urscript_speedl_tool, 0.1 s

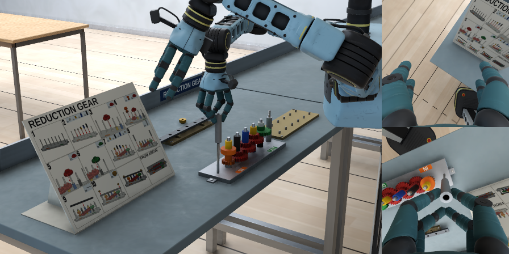R 65 548 1627, -1 100 -2, -81 -2 -58, 12, tips 19 -13 130, 19 15 131, -19 6 127, -19 -6 128. L -57 331 1216, -47 88 1, 3 0 100, 112, tips 19 66 131, 19 -66 131, -19 -66 131, -19 66 131. Base. Camera 733, 0 34 94, 100 0 0

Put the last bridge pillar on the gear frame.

speedl(in_tool([0.004, -0.009, 0.137, 0.00, 0.00, 0.00]), a=5) # right
rq_move(255) # right
set_thumb([0.000, 0.000, 0.000]) # right
set_index([0.000, 0.000, 0.000]) # right
set_middle([0.000, 0.000, 0.000]) # right
set_ring([0.000, 0.000, 0.000]) # right
speedl(in_tool([0.000, 0.000, 0.000, 0.00, 0.00, 0.00]), a=5) # left
rq_move(0) # left
set_thumb([0.000, 0.000, 0.000]) # left
set_index([0.000, 0.000, 0.000]) # left
set_middle([0.000, 0.000, 0.000]) # left
set_ring([0.000, 0.000, 0.000]) # left
set_base([0.000, 0.000, 0.00])
